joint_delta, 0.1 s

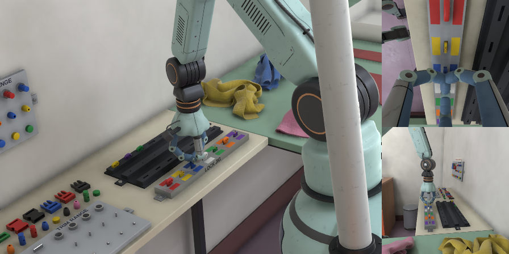R joints 30 35 117 11 21 7, 354 -219 36, 0 0 -100, 69 -72 1, 0, tips 0 -6 131, 5 3 131, -5 3 132. Torso joints 277. Base. Camera -176 1067 855, 34 -82 -46, -94 -34 -7

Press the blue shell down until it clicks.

R499498502498502503519t500517486i476486476m523486475 B500500500
